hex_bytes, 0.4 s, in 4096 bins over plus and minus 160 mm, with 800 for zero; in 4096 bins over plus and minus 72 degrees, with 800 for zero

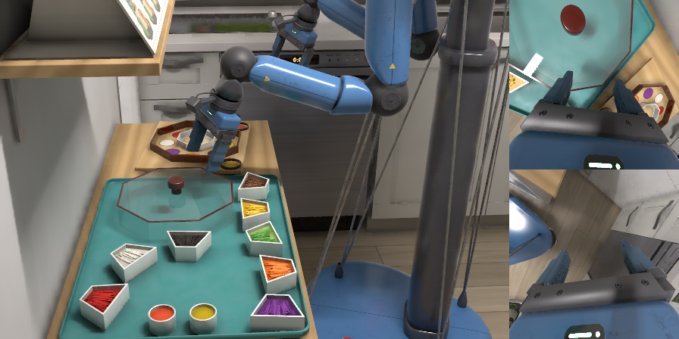R 98 563 1842, -32 93 16, -66 -34 66, 94. L -111 602 1280, -35 93 -1, -54 -20 82, 75. Base. Camera 1479, 0 44 90, 100 0 0

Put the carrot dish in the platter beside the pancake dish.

8008008008008008000009D82D178289485963933A800800800
